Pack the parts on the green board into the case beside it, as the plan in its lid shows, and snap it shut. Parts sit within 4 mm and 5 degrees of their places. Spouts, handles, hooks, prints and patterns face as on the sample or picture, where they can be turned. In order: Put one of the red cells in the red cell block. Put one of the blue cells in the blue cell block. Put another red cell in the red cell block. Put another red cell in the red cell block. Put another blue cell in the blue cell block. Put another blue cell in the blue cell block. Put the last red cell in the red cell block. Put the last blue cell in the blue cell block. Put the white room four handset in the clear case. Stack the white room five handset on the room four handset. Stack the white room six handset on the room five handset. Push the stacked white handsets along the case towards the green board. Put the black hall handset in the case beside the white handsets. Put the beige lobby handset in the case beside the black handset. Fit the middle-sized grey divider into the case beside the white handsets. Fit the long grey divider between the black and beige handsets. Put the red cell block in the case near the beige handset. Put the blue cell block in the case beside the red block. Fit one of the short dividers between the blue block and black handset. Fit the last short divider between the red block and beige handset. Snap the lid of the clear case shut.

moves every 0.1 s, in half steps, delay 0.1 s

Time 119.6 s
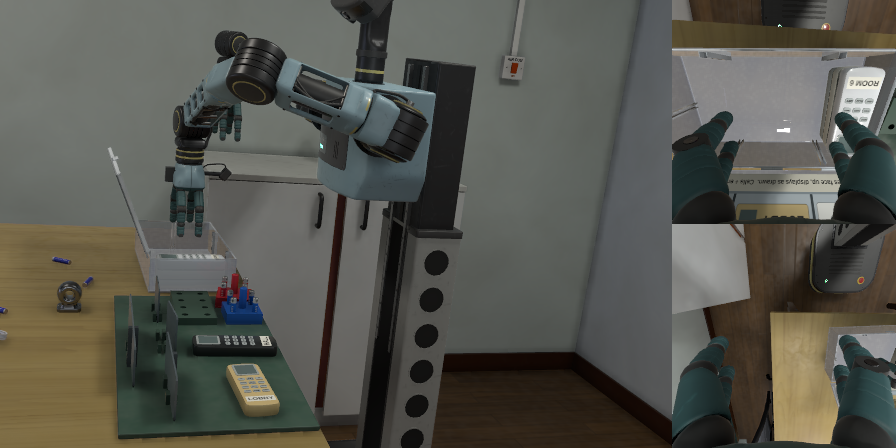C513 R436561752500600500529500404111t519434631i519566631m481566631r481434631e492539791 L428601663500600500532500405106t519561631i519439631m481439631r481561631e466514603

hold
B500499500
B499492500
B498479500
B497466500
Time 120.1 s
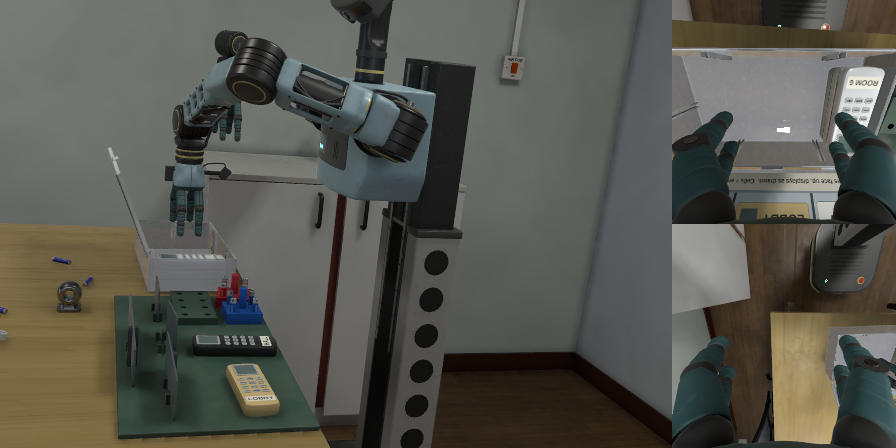C513 R435560752500600500529500404111t519434631i519566631m481566631r481434631e491539794 L428601664500600501532501405106t519561631i519439631m481439631r481561631e466514607

B496461500
B496466500
B498479500
L506498488
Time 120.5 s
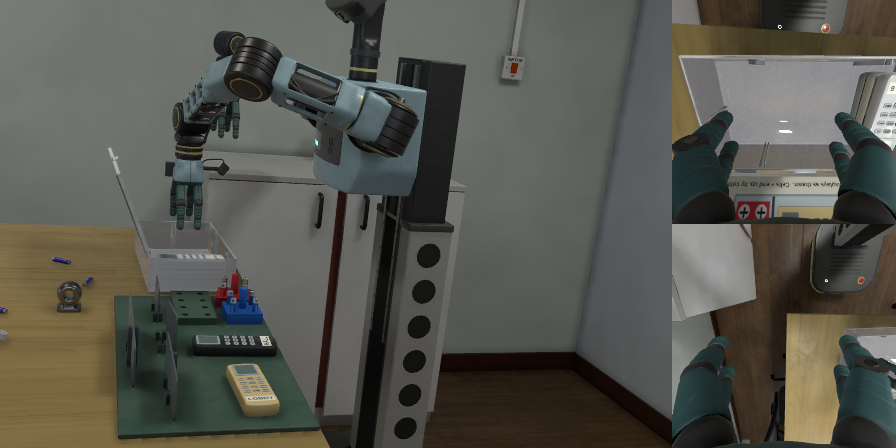C513 R432562769500600499529499404111t519434631i519566631m481566631r481434631e489539807 L425601680500600500532500405106t519561631i519439631m481439631r481561631e463514620

hold
hold
hold
hold
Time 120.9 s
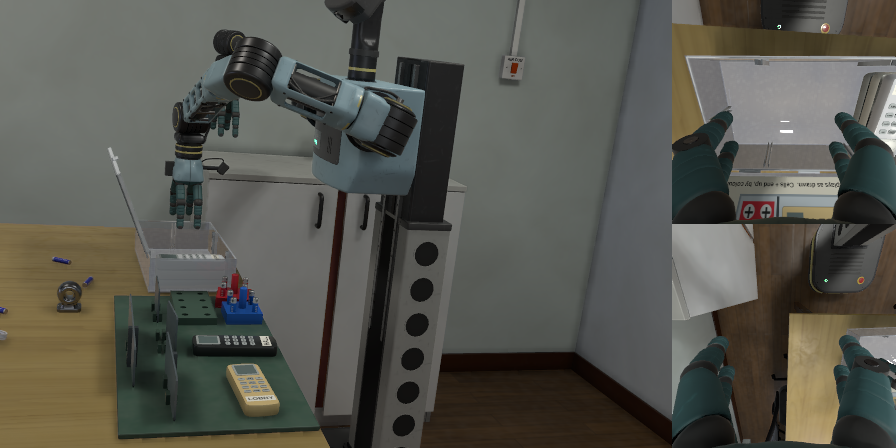C513 R432560767500600501529500404111t519434631i519566631m481566631r481434631e489539807 L425601678500600501532501405106t519561631i519439631m481439631r481561631e463514620

hold
hold
hold
hold
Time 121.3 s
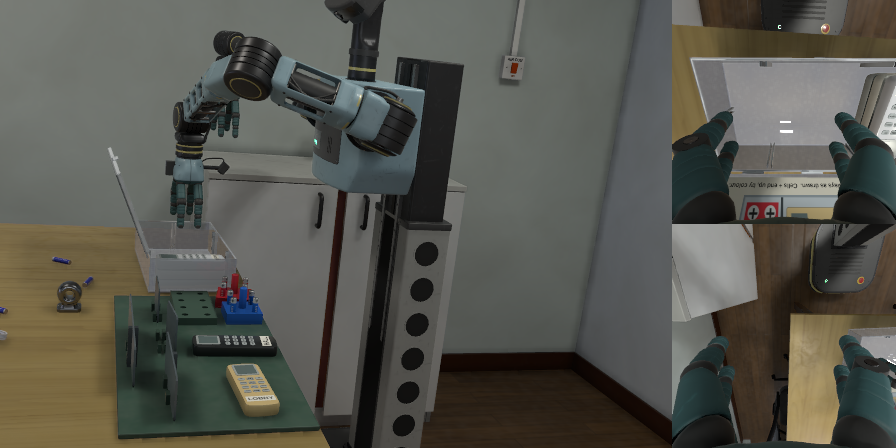C513 R432561768500600500529500404111t519434631i519566631m481566631r481434631e489539807 L425601679500600500532500405106t519561631i519439631m481439631r481561631e463514620

hold
hold
L508500482500512500500t500488500i500513500m500511500r500488500
L516500462500528500500t500487500
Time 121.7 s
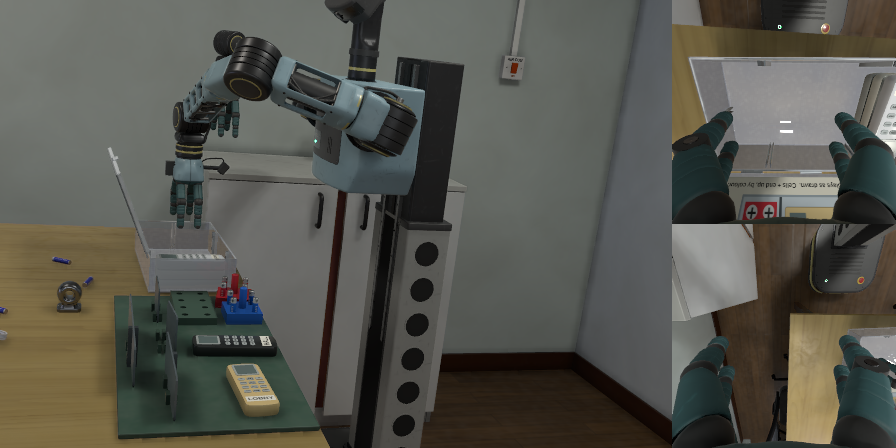C513 R432561768500600500529500404111t519434631i519566631m481566631r481434631e489539807 L425601679500600500531500405105t519560631i519439631m481440631r481560631e463514620

L527500432500550500500t500488500i500512500m500511500r500489500
L535502408500568500500t500488500i500512500m500510500r500489500
L541502390500582500500t500488500i500512500m500511500r500489500
L545504380500588500500t500495500i500505500m500511500r500489500
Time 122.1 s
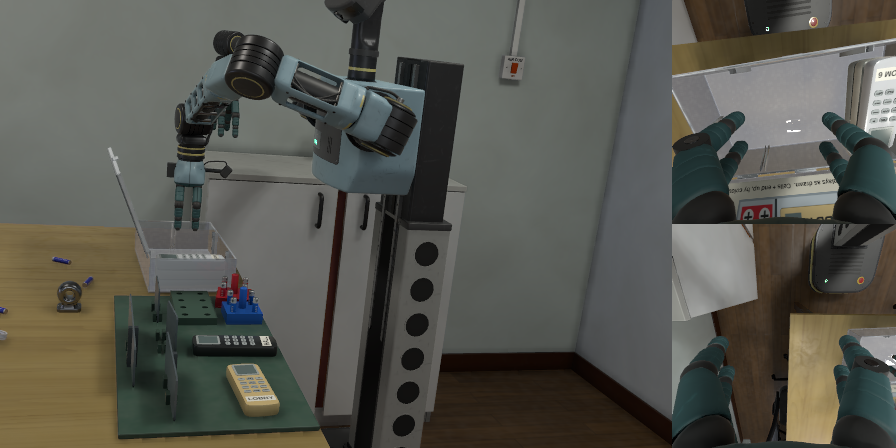C513 R432561768500600500529500404111t519434631i519566631m481566631r481434631e489539807 L429601669500600500507500400072t519543631i519455631m481453632r481546631e466512608

L549504376500592500500t500496500i500505500m500504500r500496500
L549504376500594500500i500504500m500504500r500496500
L549502374500596498500t500497500i500505500m500503500r500497500
L549502374498596498500t500491499i500513499m500513498r500487498
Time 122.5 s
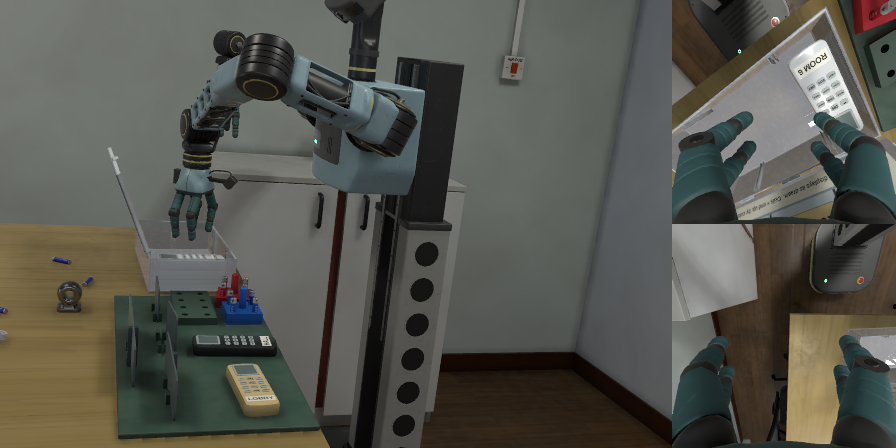C513 R432561768500600500529500404111t519434631i519566631m481566631r481434631e489539807 L435602651499600501460501408060t519538631i519461631m481461632r481539631e474512591

L549504374498596498500t500497500i500504500m500504500r500496500
L549504374498596500500t500502500i500498500m500499500r500502500
L549504374498596500500
L549504372500596500500e603536411
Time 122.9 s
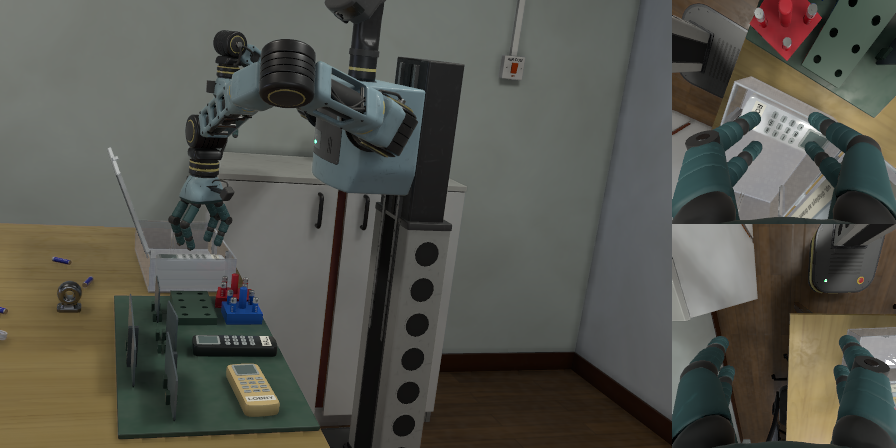C513 R432561768500600500529500404111t519434631i519566631m481566631r481434631e489539807 L442602632500600501421501439053t519535631i519466631m481465631r481534631e486513576

L549504372498596500500e613554413
L549504372498596500500e617560423
L549504372498596500500e625562433
L549504372498596500500e622556449
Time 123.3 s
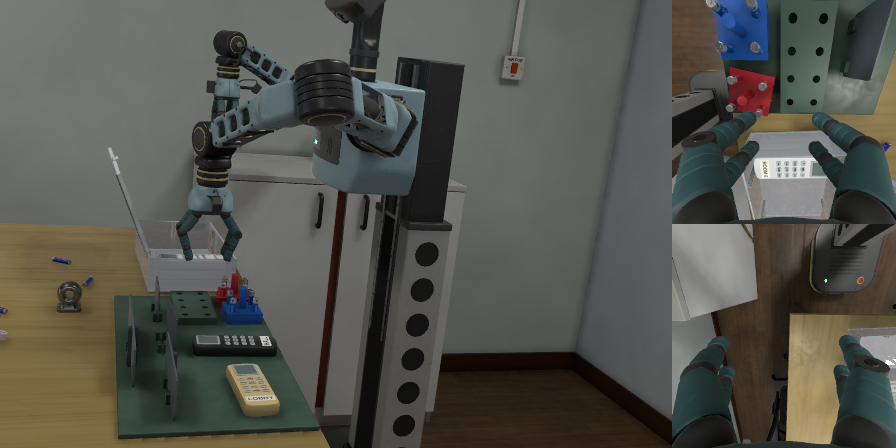C513 R432561768500600500529500404111t519434631i519566631m481566631r481434631e489539807 L449603613500600501401500485057t519537631i519463631m481464631r481537631e504521563

L549504372498596500500e622556461
L549504370498596500500e620552473
L549506370498596500500
L549506370498594500500
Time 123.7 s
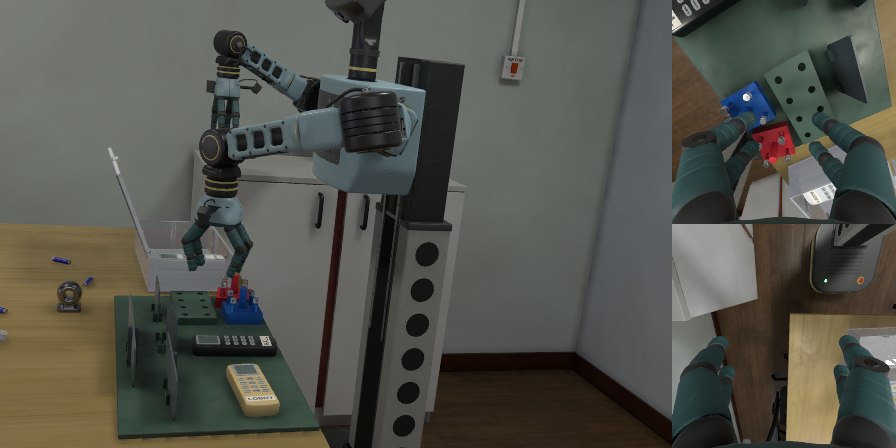C513 R432561768500600500529500404111t519434631i519566631m481566631r481434631e489539807 L456603594500600501406499534057t519537631i519463631m481463631r481537631e523529557

L549504370498594500500
L547504374498594500500
L543504390498594500500
L537506408498592500500
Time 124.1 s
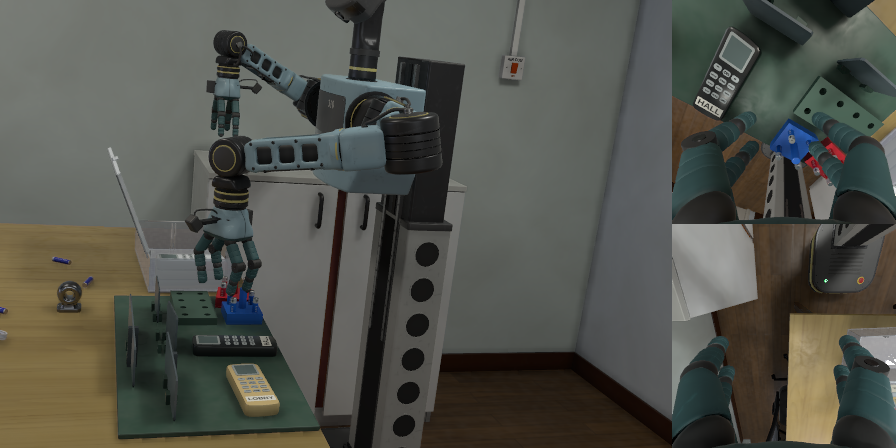C513 R432561768500600500529500404111t519434631i519566631m481566631r481434631e489539807 L463604575500600501434499575057t519537631i519463631m481463631r481537631e537534558

L529506428498584500500
L522510442498570500500
L522522444498548500500
L522536442
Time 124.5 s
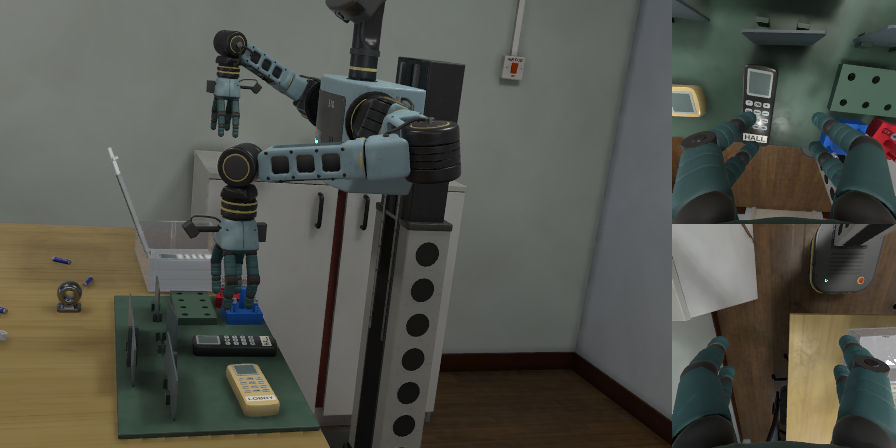C513 R432561768500600500529500404111t519434631i519566631m481566631r481434631e489539807 L467605564500600501471499596057t519537631i519463631m481463631r481537631e542536559

L520550450
L516554464
L510542480
hold
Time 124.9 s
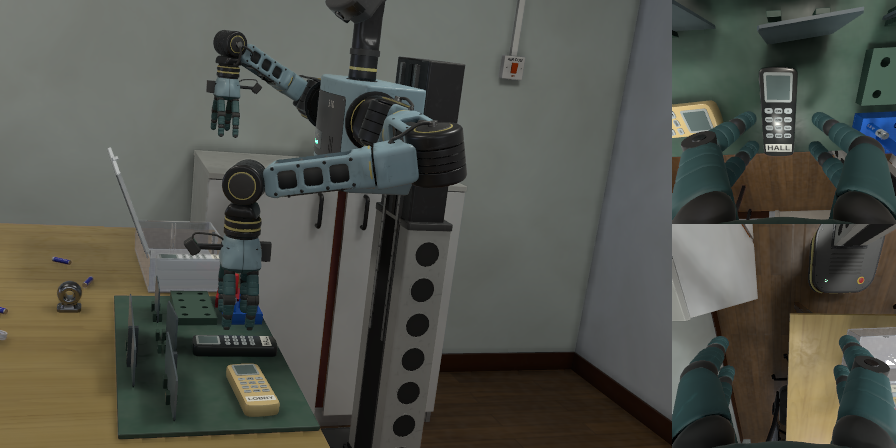C513 R432561768500600500529500404111t519434631i519566631m481566631r481434631e489539807 L470612557500600501478500598057t519537631i519463631m481463631r481537631e543537559

hold
hold
hold
L502500500
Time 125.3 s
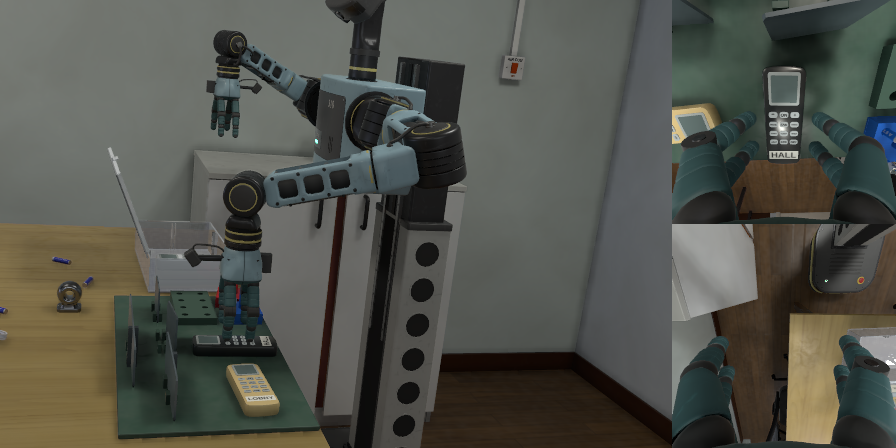C513 R432561768500600500529500404111t519434631i519566631m481566631r481434631e489539807 L470615556500600500478500598057t519537631i519463631m481463631r481537631e543537559

L502502500
L500516500
L500532502
L500544502
L500544500
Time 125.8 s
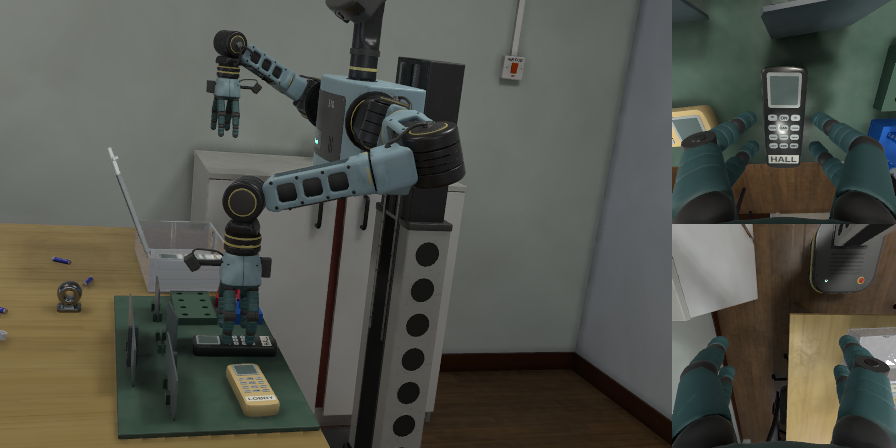C513 R432561768500600500529500404111t519434631i519566631m481566631r481434631e489539807 L470618556500600500478500598057t519537631i519463631m481463631r481537631e541537558

L502532500
hold
hold
hold
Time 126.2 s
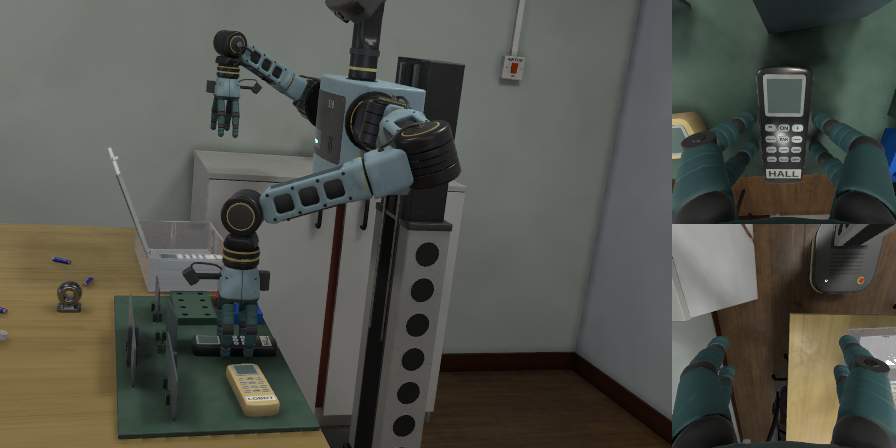C513 R432561768500600500529500404111t519434631i519566631m481566631r481434631e489539807 L470622556500600500478500598057t519537631i519463631m481463631r481537631e540537558

hold
hold
hold
L500500502
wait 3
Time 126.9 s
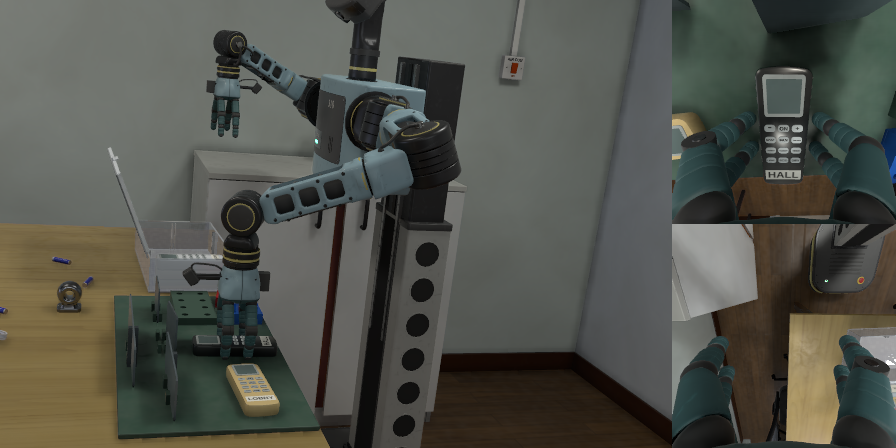C513 R432561768500600500529500404111t519434631i519566631m481566631r481434631e489539807 L470623556500600500478500598057t519537631i519463631m481463631r481537631e540537558

hold
Lt500489500i500511500m500511500r500489500
Lt500495499i500507499m500507499r500493499
Lt500497500i500504500m500504500r500496500
Lt500497499i500504499m500505499r500496499
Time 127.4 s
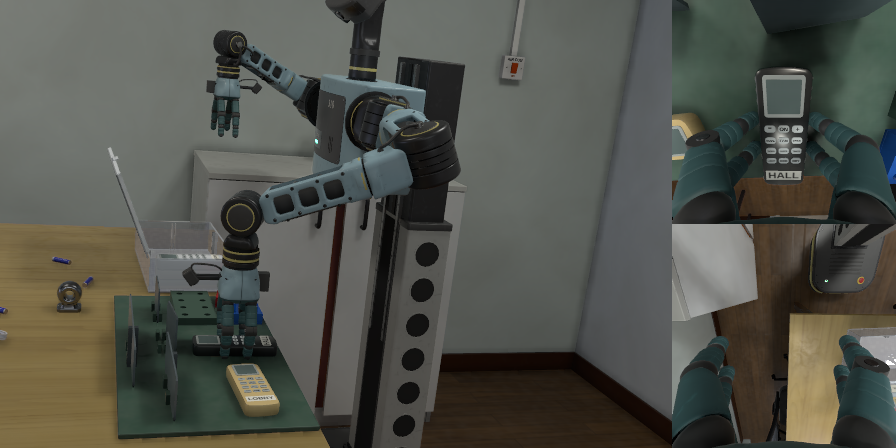C513 R432561768500600500529500404111t519434631i519566631m481566631r481434631e489539807 L470623556500600500478500598047t519532631i519468631m481468631r481532631e540537558

Lt500489498i500514497m500515497r500485497
Lt500483496i500524494m500525493r500475493
L502486502t500482495i500528492m500528491r500472491
L500464504t500483496r500473492
L496434516r500474492
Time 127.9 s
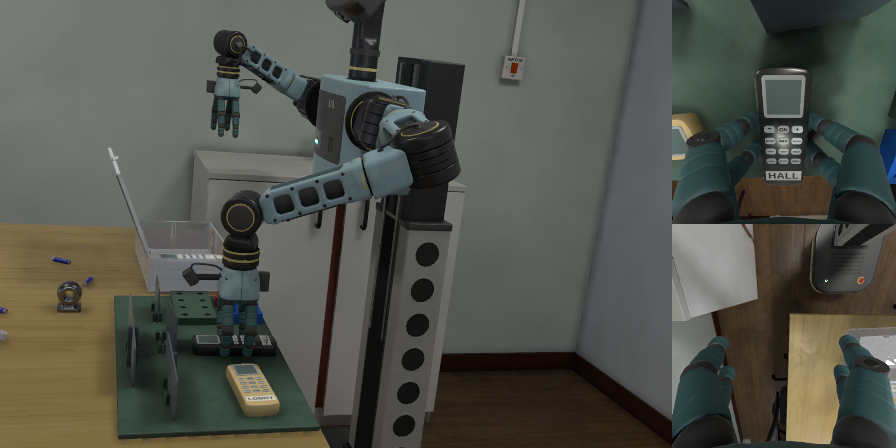C513 R432561768500600500529500404111t519434631i519566631m481566631r481434631e489539807 L470622556500600500478500598044t519529630i519469631m481470631r481530631e540537558

L488408536
L480402556500498500500
L473416572500492500500
L469438582500476500500
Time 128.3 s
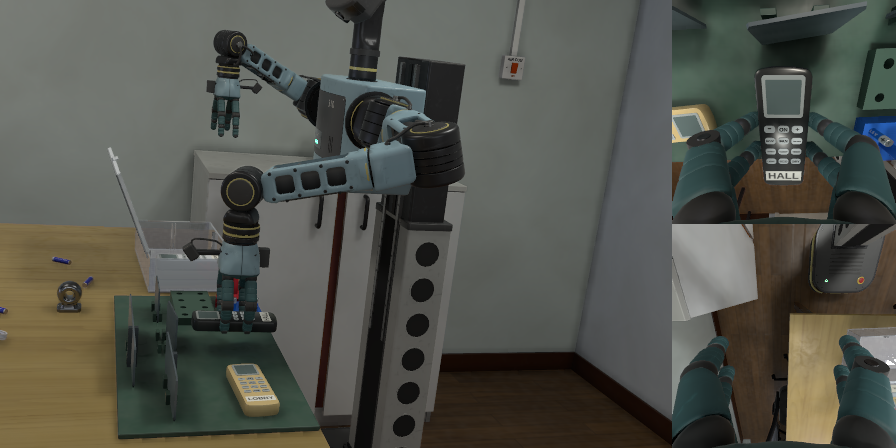C513 R432561768500600500529500404111t519434631i519566631m481566631r481434631e489539807 L468609561500600500478500597044t519529630i519469631m481470631r481530631e542536558

L467458588500454500500
L461472604502434500500
L453482624502424500500
L445490644502422500500e390474499
